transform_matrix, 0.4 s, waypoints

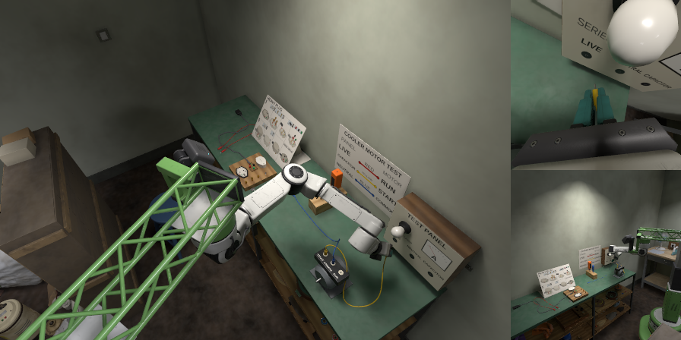R 766 -455 158, 47 -42 -77, -2 -89 46, 11. Base. Camera 25 -433 1336, 54 44 -72, 54 -84 -10
matrix: 0.880 -0.023 0.474 0.766 0.202 -0.886 -0.418 -0.455 0.430 0.464 -0.775 0.158; gripper: 0.011
base: 0.000 0.000 0.000

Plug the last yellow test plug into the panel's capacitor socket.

matrix: 0.780 -0.338 0.526 0.732 0.064 -0.794 -0.605 -0.567 0.622 0.506 -0.597 0.142; gripper: 0.000
